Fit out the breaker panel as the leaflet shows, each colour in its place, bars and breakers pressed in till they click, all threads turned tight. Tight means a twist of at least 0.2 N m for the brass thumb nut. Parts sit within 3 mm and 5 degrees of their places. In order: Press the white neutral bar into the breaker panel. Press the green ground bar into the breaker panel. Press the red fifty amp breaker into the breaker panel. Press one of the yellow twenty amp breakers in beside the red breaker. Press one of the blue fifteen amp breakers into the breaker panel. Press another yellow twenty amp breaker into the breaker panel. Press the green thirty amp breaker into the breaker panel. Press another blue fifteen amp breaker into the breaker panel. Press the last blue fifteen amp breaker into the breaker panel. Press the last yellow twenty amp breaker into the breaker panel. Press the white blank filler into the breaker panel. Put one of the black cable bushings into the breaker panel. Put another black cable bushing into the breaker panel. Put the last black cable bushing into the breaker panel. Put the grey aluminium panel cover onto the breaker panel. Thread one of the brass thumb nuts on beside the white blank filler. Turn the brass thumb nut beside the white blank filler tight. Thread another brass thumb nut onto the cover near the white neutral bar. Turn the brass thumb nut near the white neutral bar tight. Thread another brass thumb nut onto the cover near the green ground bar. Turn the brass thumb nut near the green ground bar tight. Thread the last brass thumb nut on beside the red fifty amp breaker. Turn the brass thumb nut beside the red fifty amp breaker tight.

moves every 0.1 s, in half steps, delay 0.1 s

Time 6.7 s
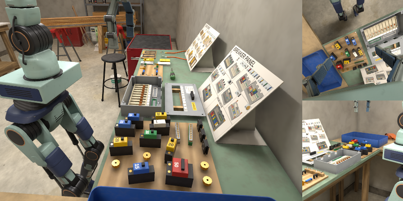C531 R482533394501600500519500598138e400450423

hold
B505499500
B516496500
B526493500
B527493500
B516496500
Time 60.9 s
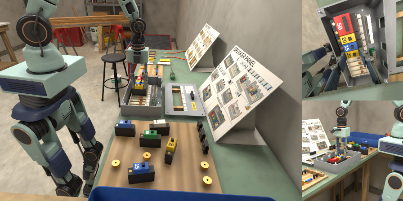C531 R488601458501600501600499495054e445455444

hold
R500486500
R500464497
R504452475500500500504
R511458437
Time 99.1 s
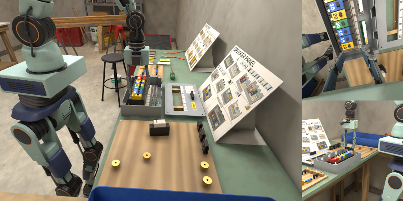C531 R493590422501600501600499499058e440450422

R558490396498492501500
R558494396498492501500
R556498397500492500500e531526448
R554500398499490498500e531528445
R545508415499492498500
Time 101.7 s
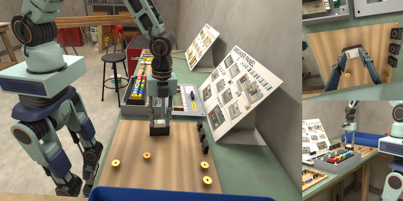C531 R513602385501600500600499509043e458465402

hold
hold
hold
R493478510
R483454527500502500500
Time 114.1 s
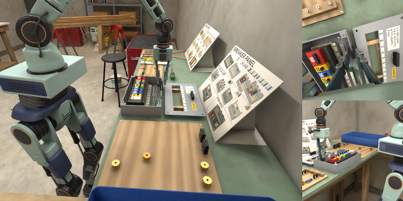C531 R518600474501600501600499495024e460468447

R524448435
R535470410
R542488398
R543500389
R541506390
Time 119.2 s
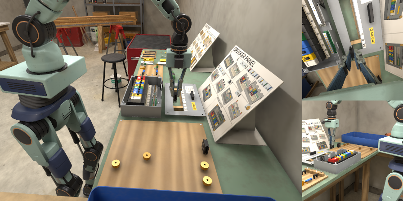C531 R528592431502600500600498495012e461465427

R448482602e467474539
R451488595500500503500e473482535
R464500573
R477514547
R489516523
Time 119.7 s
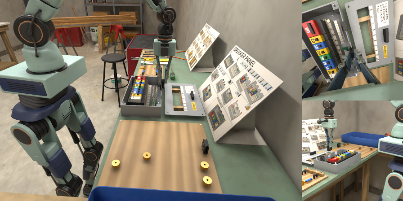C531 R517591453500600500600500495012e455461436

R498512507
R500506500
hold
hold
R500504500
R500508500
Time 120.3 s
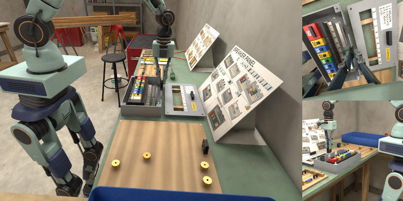C531 R517592454500600501600500495012e456462436

R500514500
R500522500502500499500
R500530500
R500536500
R498536501
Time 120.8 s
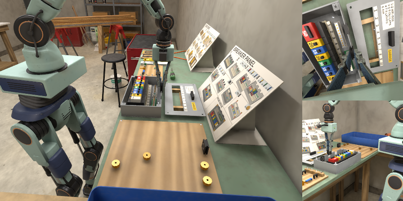C531 R517598454501600501600499495012e459465437

R500530500
R500522500
R500514500
R500506500
hold
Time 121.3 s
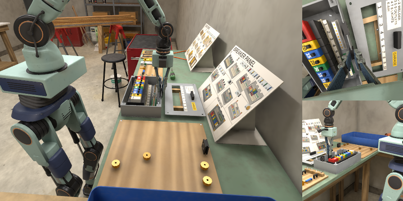C531 R517604454501600501600499495012e462467438

hold
R500506500500500500510
hold
hold
hold
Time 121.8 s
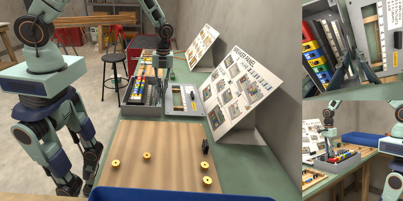C531 R517605454501600501600499495022e462468438

R500484500
R502458499
R511442477500500500505
R523444443
R537462411
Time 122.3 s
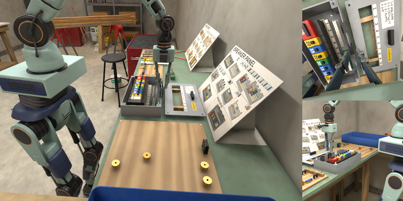C531 R519594449501600501600499495027e458463434

R545482392
R546498390
R548506386
R546508384
R548508386
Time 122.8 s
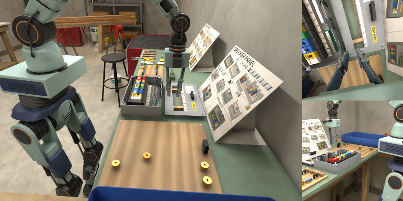C531 R531593419501600501600500495027e463467420

R548506383
R548506386499498498500e525538439
R548508386e527544438
R548508386e526550441
R546510387
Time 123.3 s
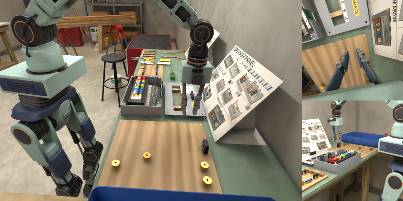C531 R544595387501600501600499496027e471479404

R546512390
R539518404
R529524434
R517524463
R508518487
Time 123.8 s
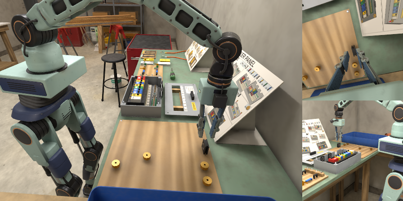C531 R553600366501600501600499496027e477495392

R502510499
hold
hold
hold
R500514500
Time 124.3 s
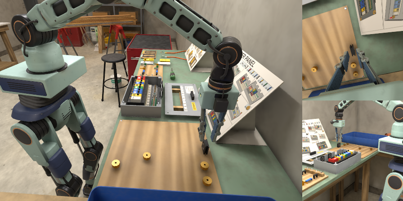C531 R553601365501600501600499496027e477495392

R500528500
R500536500
R502530499
R500518500
hold
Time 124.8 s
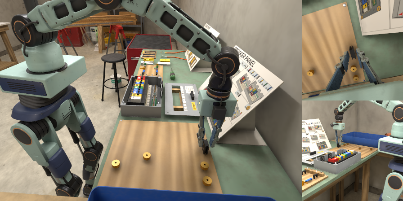C531 R553608365501600501600499496027e478500392

hold
R500498500500500500473
hold
hold
hold
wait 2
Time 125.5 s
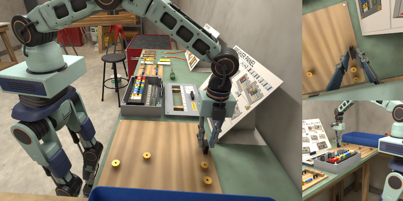C531 R553608365501600501600499496021e478499392

hold
hold
hold
hold
hold
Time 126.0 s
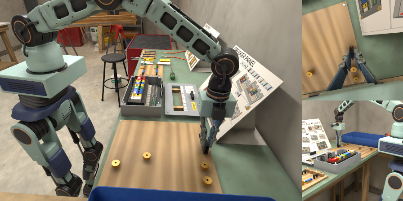C531 R553608365501600501600499496012e478499392

hold
R495482511
R486466525
R470460554
R456468579
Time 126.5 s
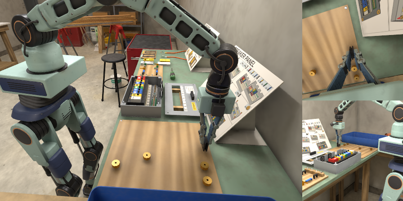C531 R551604369502600501600498496012e476491395

R449472592
R446474599
R446476599
R447478596
R447478596
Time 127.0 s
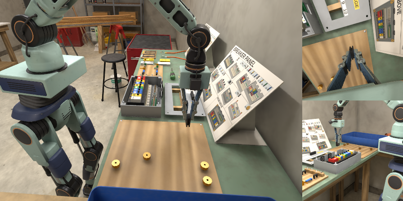C531 R537596395502600500600498496012e467472410

R447478596e464456542
R446478599e461458541
R447478596e462462543
R448482595
R452488590
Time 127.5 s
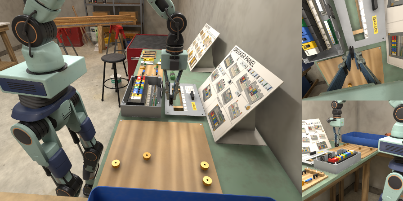C531 R523590421502600500600498496012e456460422

R464502566
R480514540
R491516519
R496512505
R500506500
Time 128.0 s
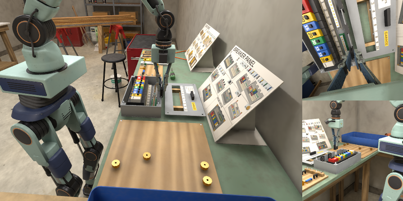C531 R516592434501600501600499496012e455459427

hold
hold
hold
R500502500
R500506500
R500514500
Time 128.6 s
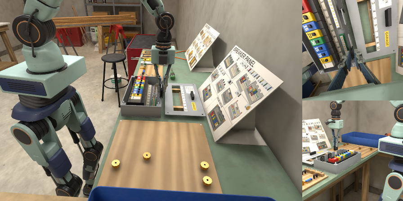C531 R516593434501600501600499496012e455460427

R500522500
R500532500
R500536500
R500534500
R500528500
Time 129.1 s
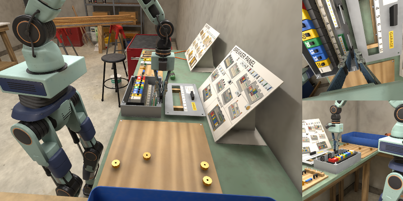C531 R516601434501600501600499496012e460464427

R500522500
R500514500
R500506500
hold
R500506500500502500500
hold
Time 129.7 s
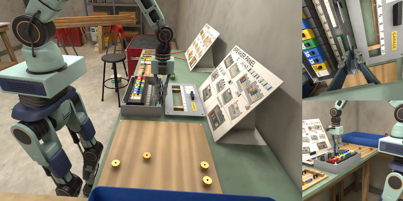C531 R516604434501600501600499495012e461465428

hold
R500506500500500500510
hold
R500504500
hold
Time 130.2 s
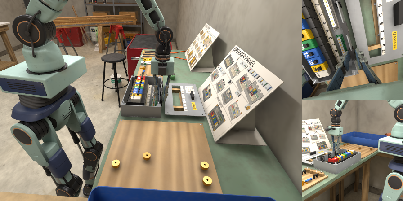C531 R516605434501600501600499495022e462466428

R500494500
R500476500
R504456502500500500506
R528446512
R555452524
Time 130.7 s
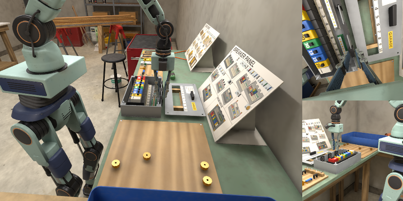C531 R518597435502600501600498495028e458462428

R580470535
R592492541
R599506544
R599512544
R595516542e558578515
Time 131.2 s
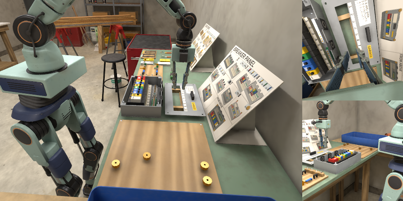C531 R543594446500600501600500495028e470476434

R587520538499500498500
R565526527
R535528517
R515520507
R506510501
